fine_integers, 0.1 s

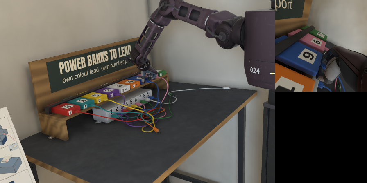R 98 -694 936, 2 -28 -96, -96 -26 5, 7, tips 11 25 91, 15 52 92, 6 38 53, -8 36 47, -19 35 43. Base. Camera 852 535 1322, -47 -83 -29, -85 51 -9
9806,-69450,93554,23230,-17616,2813,691,1144,2537,9059,1478,5163,9230,565,3814,5346,-819,3641,4686,-1860,3497,4317,0,0,0

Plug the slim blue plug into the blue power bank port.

9613,-69027,93580,23233,-17612,2826,1204,1405,2332,9053,1402,5617,9146,564,3803,5870,-818,3474,5156,-1804,3380,4680,0,0,0
